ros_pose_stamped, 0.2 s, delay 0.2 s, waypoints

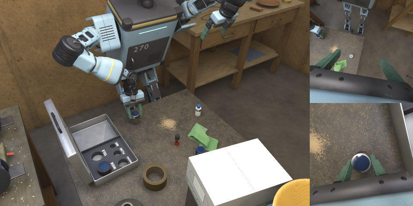R 374 -238 53, 25 -3 -97, -10 -99 0, 47. L 464 134 443, -42 -1 -91, -1 100 -1, 110. Base. Camera 1238 -627 930, -66 39 -65, 51 86 0
right_pose: {position: {x: 0.3743, y: -0.2385, z: 0.0530}, orientation: {x: 0.991, y: -0.052, z: 0.127, w: 0.009}}
right_gripper: {position: 0.0470}
left_pose: {position: {x: 0.4639, y: 0.1338, z: 0.4433}, orientation: {x: 0.006, y: -0.976, z: 0.004, w: 0.216}}
left_gripper: {position: 0.1100}
base: {forward: 0.0000, left: 0.0000, turn_left: 0.000}

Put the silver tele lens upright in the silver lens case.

right_pose: {position: {x: 0.3749, y: -0.2387, z: 0.0828}, orientation: {x: 0.990, y: -0.055, z: 0.131, w: 0.009}}
right_gripper: {position: 0.0428}
left_pose: {position: {x: 0.4637, y: 0.1339, z: 0.4439}, orientation: {x: 0.003, y: -0.978, z: 0.001, w: 0.210}}
base: {forward: 0.0000, left: 0.0001, turn_left: 0.000}
